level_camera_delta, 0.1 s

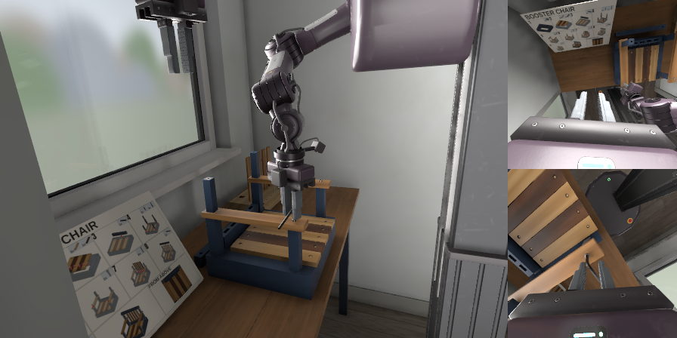R 69 307 653, 0 100 0, 59 0 -81, 23. L -126 -32 553, 0 100 0, 61 0 79, 20. Base. Camera 546, -2 29 96, 100 7 0

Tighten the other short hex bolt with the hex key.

R501501503500484500500 L500500500 B500500500
